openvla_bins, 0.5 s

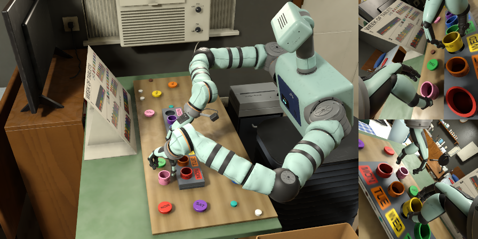R 3 84 1270, 1 82 58, -91 24 -33, 31, tips 13 18 104, 18 62 105, 3 61 105. L -50 162 1174, 1 82 58, 82 33 -48, 55, tips 13 -5 105, 18 -73 106, 4 -73 105. Base. Camera 871, -1 -82 -57

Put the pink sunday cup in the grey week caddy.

129 135 133 128 128 128 54 128 128 128 128 128 128 128 128 128 128 128 128 128 128 128 176 128 128 128 128 128 128 128 128 128 128 128 128
